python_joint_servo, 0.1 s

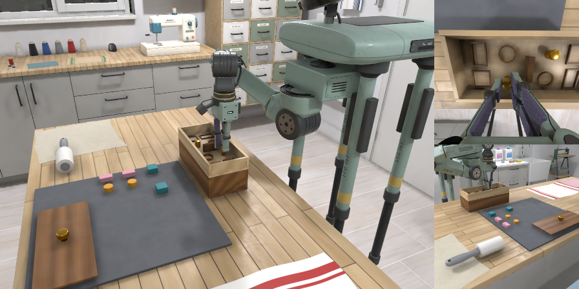R joints 76 106 -55 136 -53 100 68, 489 -8 117, 0 0 -100, 0 -100 0, 17. Torso joints 619. Base. Camera 871 841 585, -35 -82 -45, -92 39 0
arm.servo_j([1.329, 1.853, -0.957, 2.378, -0.928, 1.754, 1.196])
arm.gripper.move(0.017)
torso.move(0.619)
base.move(0.000, 0.000, 0.000)

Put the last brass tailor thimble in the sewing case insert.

arm.servo_j([1.330, 1.847, -0.969, 2.386, -0.941, 1.747, 1.195])
arm.gripper.move(0.011)
